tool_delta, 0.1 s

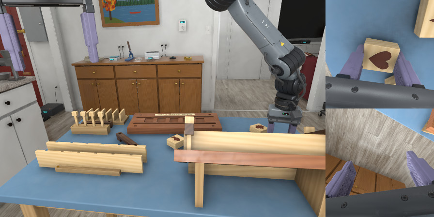R -164 37 323, 0 100 0, 89 0 46, 94. L 403 393 644, 1 100 1, -93 0 36, 53. Base. Camera 1263, -2 37 93, 100 5 0

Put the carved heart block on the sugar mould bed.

R500501500 L496509473499500493490 B500500500
